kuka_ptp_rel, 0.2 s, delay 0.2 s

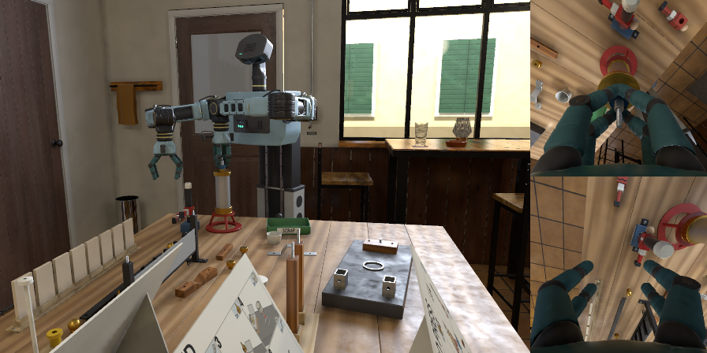R joints 81 39 -83 99 -97 92 112, 480 -139 234, 0 0 -100, -61 79 0, 66, tips 19 -41 131, 19 41 131, -19 41 131, -19 -41 131. L joints 93 20 -91 121 -87 88 -24, 309 -3 265, 0 0 -100, -57 -82 0, 0, tips 19 3 130, 19 -3 130, -19 -3 130, -19 4 130. Torso joints 790. Base. Camera 1535 1078 514, -80 -57 -18, -58 82 -1

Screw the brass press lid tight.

R: GRIP(65.8)
L: PTP_REL {A1 -0.04, A2 0.00, A3 -0.05, A4 -0.02, A5 -0.07, A6 -0.03, A7 -0.02}
